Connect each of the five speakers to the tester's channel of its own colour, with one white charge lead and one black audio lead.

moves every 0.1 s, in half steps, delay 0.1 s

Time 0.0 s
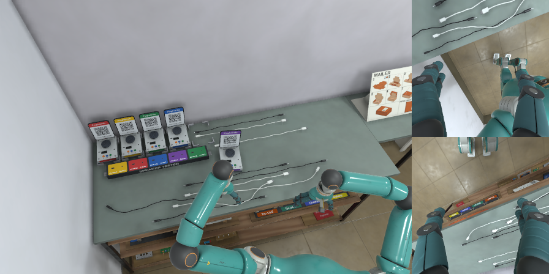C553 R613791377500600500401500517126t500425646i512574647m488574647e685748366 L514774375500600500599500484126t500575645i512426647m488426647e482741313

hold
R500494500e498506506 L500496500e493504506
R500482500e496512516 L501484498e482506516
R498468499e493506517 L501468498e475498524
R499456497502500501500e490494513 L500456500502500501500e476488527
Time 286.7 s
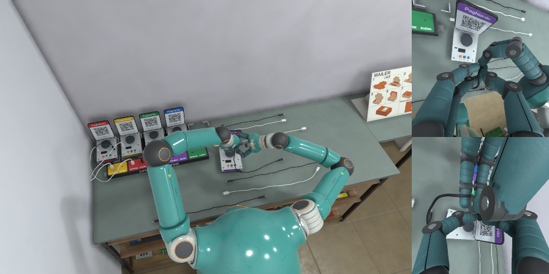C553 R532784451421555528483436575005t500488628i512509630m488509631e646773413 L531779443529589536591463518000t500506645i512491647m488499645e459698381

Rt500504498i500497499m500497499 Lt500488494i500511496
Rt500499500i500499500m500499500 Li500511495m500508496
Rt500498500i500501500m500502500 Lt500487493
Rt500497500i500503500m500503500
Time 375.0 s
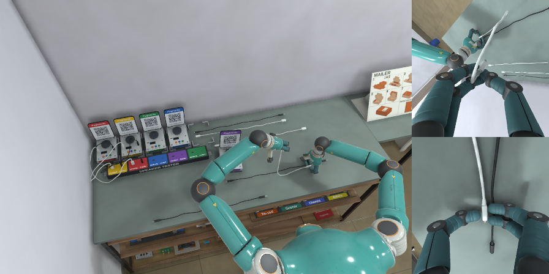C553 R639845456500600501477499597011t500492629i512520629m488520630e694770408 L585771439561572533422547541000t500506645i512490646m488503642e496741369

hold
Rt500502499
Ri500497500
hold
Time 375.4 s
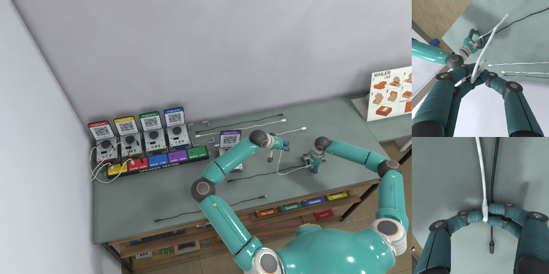C553 R639845456500600501477499597006t500496627i512520629m488519629e694771408 L585771439561572533422547541000t500506645i512490646m488503642e496741369

hold
hold
hold
R502506494
hold
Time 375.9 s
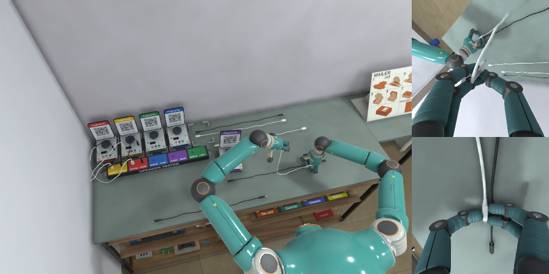C553 R639845456500600501477499597006t500496627i512520629m488518629e694771408 L585771439561572533422547541000t500506645i512490646m488503642e496741369

hold
hold
hold
R500504496498500500500
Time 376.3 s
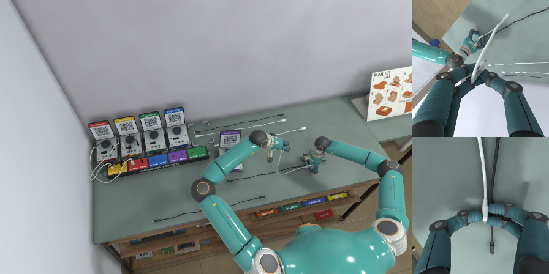C553 R639845456500600501477499597006t500496627i512520629m488518629e694771408 L585771439561572533422547541000t500506645i512490646m488503642e496741369

hold
R502502496
hold
Rm500498500
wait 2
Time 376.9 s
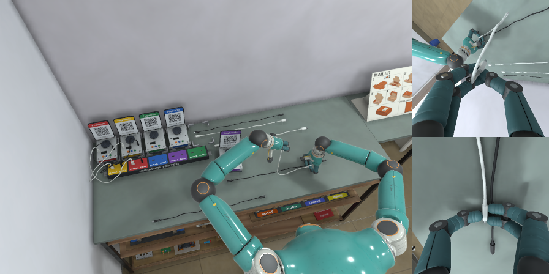C553 R640845456500600501477499597006t500496627i512519629m488518629e694770408 L585771439561572533422547541000t500506645i512490646m488503642e496741369

R500502498
R500500498
R500498498
R500496498i500497499
Rt500502499m500498499
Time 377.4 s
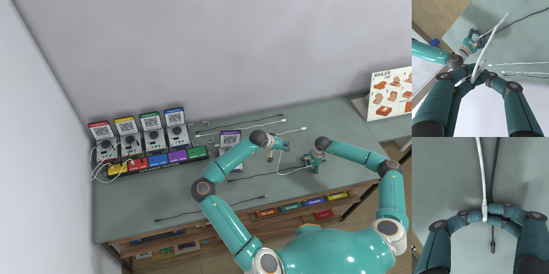C553 R640845455500600500477500597005t500495628i512519630m488517630e694770408 L585771439561572533422547541000t500506645i512490646m488503642e496741369

R500496500
R500490500
R500484500
R500478500
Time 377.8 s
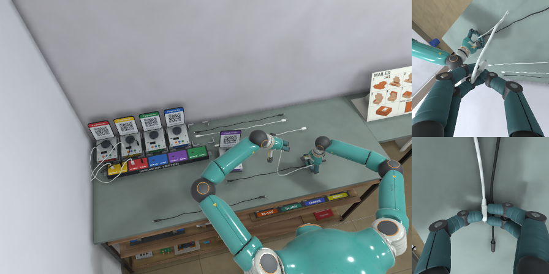C553 R640843455500600500477500597005t500495628i512518629m488517629e695770408 L585771439561572533422547541000t500506645i512490646m488503642e496741369

R500472500
R500470500
R500472500
R500482500
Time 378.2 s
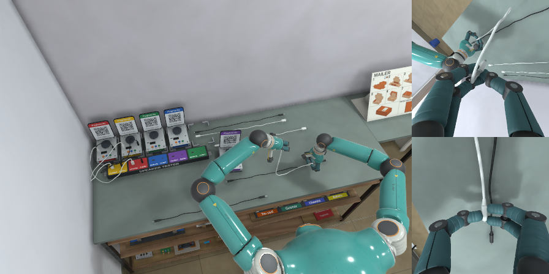C553 R640838455500600500477500597005t500495628i512518629m488517629e695767408 L585771439561572533422547541000t500506645i512490646m488503642e496741369

hold
hold
R496484500 L500500500520524510500
R488468496 L500500500541548523500
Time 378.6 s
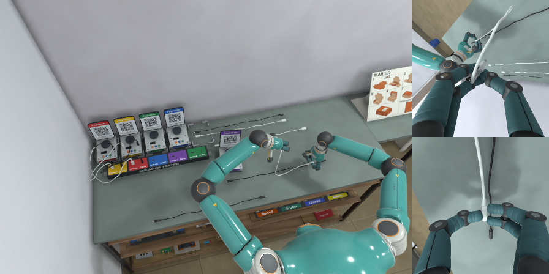C553 R640835455500600500477500597005t500495628i512518629m488517629e696766408 L585771439561572533422547541000t500506645i512490646m488503642e496741369

R482456492502498506500 L500500500547556527500
R480452490504496512500 L500500500547558527500
R480452488506494518500 L500500500549558525500e500506502
R478454487508494520500 L500502500549558525500
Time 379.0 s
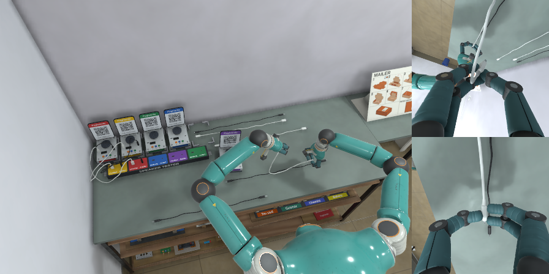C553 R636826454495600502476497597005t500495628i512518629m488517629e697762407 L585771439561572533441514580000t500506645i512490646m488503642e496744370

R478456485508494520500 L500500500549558527500
R478454485508494520500 L498500500545554525500
R478456485507492522500 L478494493530534517500
R476456483507492522500 L458490489514516508500
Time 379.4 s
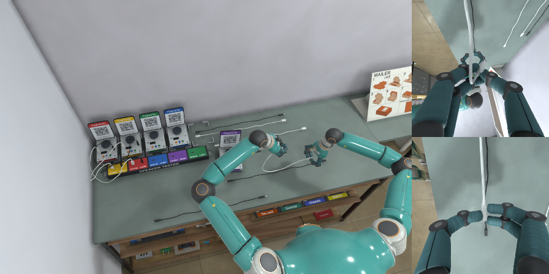C553 R630815450478597508472486595005t500495628i512518629m488517629e705759403 L585771439561572533484470594000t500506645i512490646m488503642e495746369

R474456483510494520500 L446486487512516506500
R476456483510494520500 L444486487518522510500
R476458483510494520500 L446486489522524511500
R476458483510494520500e522486483 L446488489522526513500
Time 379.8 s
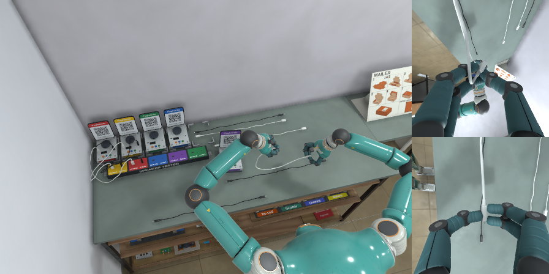C553 R625805447463592514470474592005t500495628i512518629m488517629e710757399 L573768436561572533500458591000t500506645i512490646m488503642e488747363

R474458483510494520500e518486484 L444488487520526512500
R474456483510494520500e516490486 L444486487520526512500
R474460483510494520500e516494486 L446486487522526513500
R474460483510494520500 L446488489522526513500
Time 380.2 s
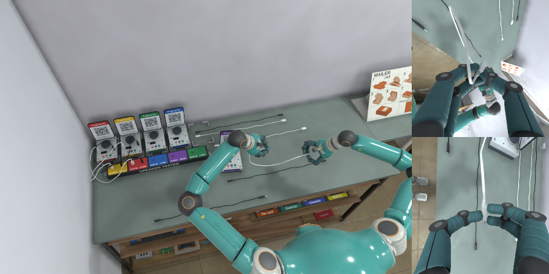C553 R619796444450585518471464589005t500495628i512518629m488517629e713754397 L562765433561572533519446582000t500506645i512490646m488503642e484747358

R474456483510494520500 L446484487522526513500
R474460481510494520500 L444488487522526513500
R474460481512496520500 L446486489522526513500
R474458483512496520500 L446486489520526512500
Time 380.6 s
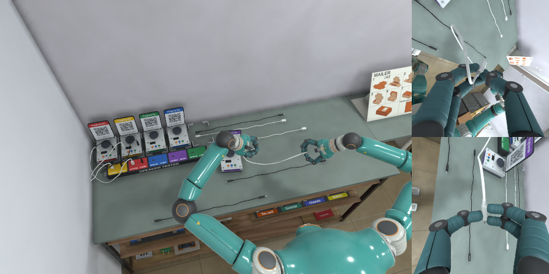C553 R613787440437575522473453584005t500495628i512518629m488517629e716753394 L550762430561572533539436566000t500506645i512490646m488503642e479748352

R474458483512494520500 L446486487522526513500
R472460481512494520500 L444488487522526513500
R472460481512496518500 L444488487522526513500
R472460483512496516500 L448486489520526510500
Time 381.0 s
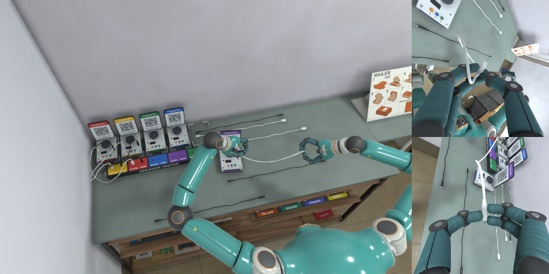C553 R607777436426562526478442578005t500495628i512518629m488517629e718753392 L538759427561572533556431546000t500506645i512490646m488503642e476748346

R476466485508498512500 L452488489514518508500
R482474490 L460490491508510504500
R490484494 L478496495
L494500500
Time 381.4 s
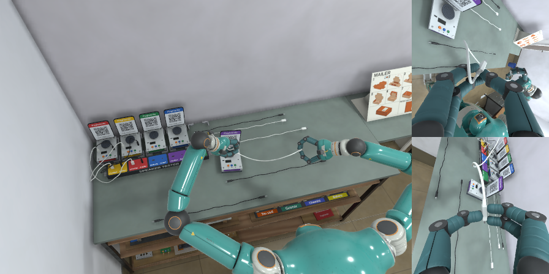C553 R602769433421554528482436574005t500495628i512518629m488517629e717752393 L527756425561572533566431529000t500506645i512490646m488503642e473748342

hold
hold
hold
B500501500
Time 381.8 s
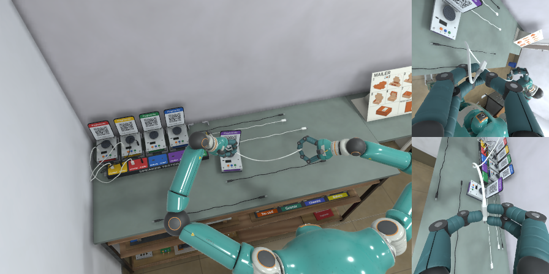C553 R602769433421554528482436575005t500495628i512518629m488517629e717752393 L527757425561572533566431529000t500506645i512490646m488503642e473748342

B501504500
B503508500
B505513500
B506517500
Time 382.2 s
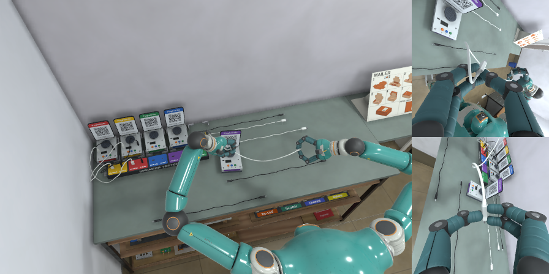C553 R599769433421554528482436575005t500495628i512518629m488517629e714752393 L524756425561572533566431529000t500506645i512490646m488503642e470748342

L496500500 B507521500
B508524501
B509527501
B510530500
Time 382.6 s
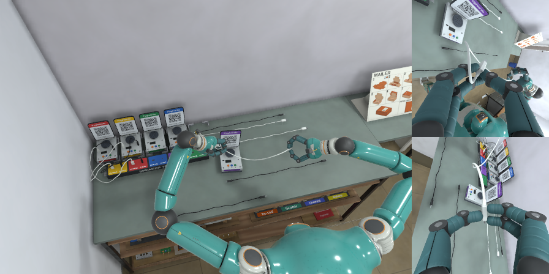C553 R589769434421554528482436575005t500495628i512518629m488517629e706752394 L514756426561572533566431529000t500506645i512490646m488503642e462748343

B511532500
B511534501
B512536501
B512537500
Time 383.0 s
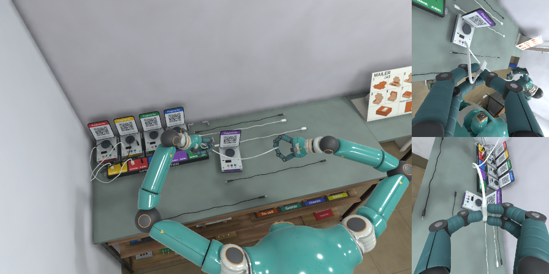C553 R574769435421554528482436575005t500495628i512518629m488517629e691752395 L499756427561572533566431529000t500506645i512490646m488503642e448748344

B512538500
Rm500498500 B512537500
B513536501
B512536501
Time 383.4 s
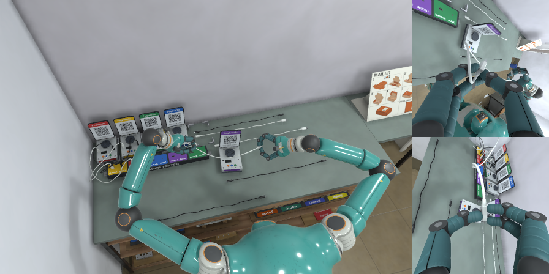C553 R556769437421554528482436575005t500495628i512518629m488517630e674752397 L481756428561572533566431529000t500506645i512490646m488503642e430748345

B511535500
B511532500
B510530501
B509527501
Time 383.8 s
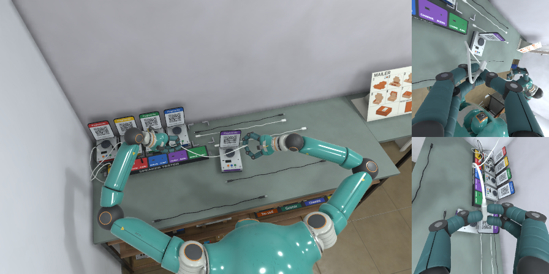C553 R538769438421554528482436575005t500495628i512518629m488517630e654752399 L464756430561572533566431530000t500506645i512490646m488503642e411748347

B508523500
B507520500
B506517500
L502500500 B504512500
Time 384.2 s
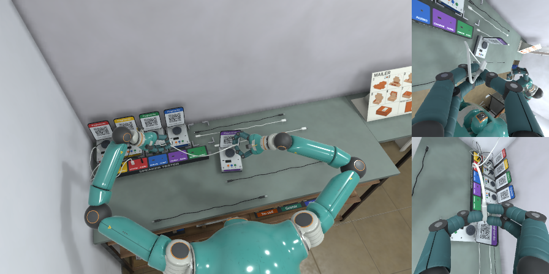C553 R528769439421554527482436575005t500495628i512518629m488517630e644752400 L454756431561572533566431530000t500506645i512490646m488503642e401748347

B502508500
hold
hold
Ri500498500
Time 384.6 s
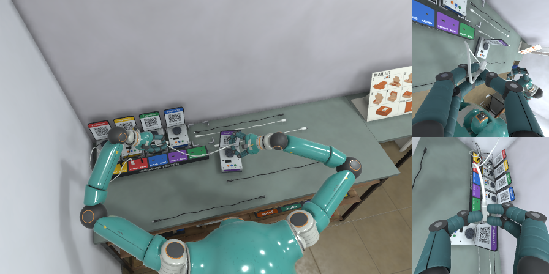C553 R526769439421554527482436575005t500495628i512518629m488517630e642752400 L452756431561572533566431530000t500506645i512490646m488503642e399748347

hold
hold
Rm500497499
hold
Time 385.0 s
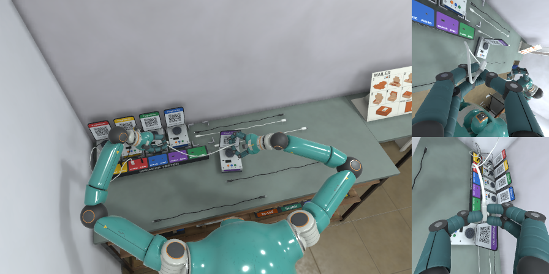C553 R526769439421554527482436575005t500495628i512518630m488517630e642752400 L452757431561572533566431530000t500506645i512490646m488503642e399748347

hold
R490506502t500503499 L490520510
R478512505 L479540521500502504500
R470518509 L477548525502508516500
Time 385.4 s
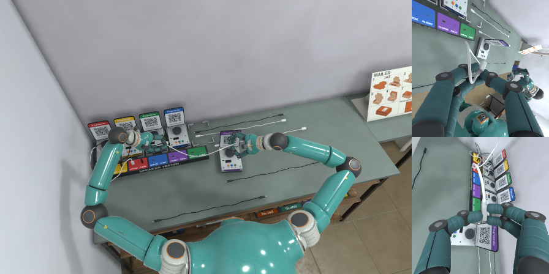C553 R525770439421554527482436574005t500495628i512518630m488517630e641753400 L451759432561572533566431529000t500506645i512490646m488503642e399749348

R466520511t500503498i500497499 L479544523505514528500
R464522511 L481540523505516532500
R462522509 L481538521503518532500
R462522509 L481540521503520532500
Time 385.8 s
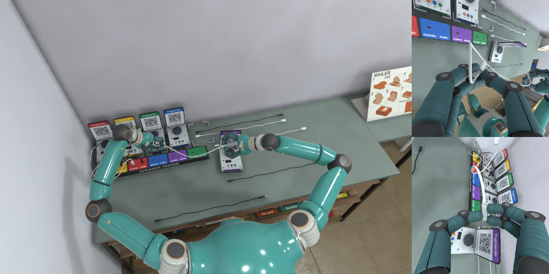C553 R517774442421554527482436575004t500496628i512517630m488517630e635756406 L446769437549582530581445520000t500506645i512490646m488503642e401751353

R462522509 L481542521503520532500
R464522511 L481542521501518530500
R464522511 L481540521499520530500
R462522509 L481540521499520530500
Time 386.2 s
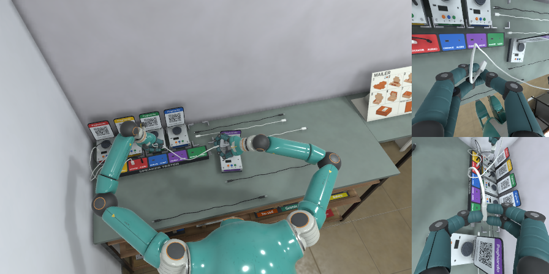C553 R509779444421555527482436575004t500496628i512517630m488517630e628761411 L441779442532591524594465506000t500506645i512490646m488503642e405751359

R462520509 L481542521497520530500
R462522509 L483542522495522530500
R464522511 L483542522495522530500
R464522511 L483542522495522530500
